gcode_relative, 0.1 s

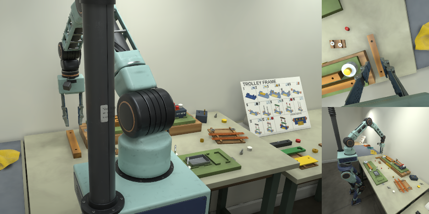R 591 82 118, -1 -1 -100, 6 100 -1, 38. Base. Camera -619 267 627, 85 -40 -35, -41 -91 4

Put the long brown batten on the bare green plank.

G91 G1 X0.6 Y0.7 Z-12.3
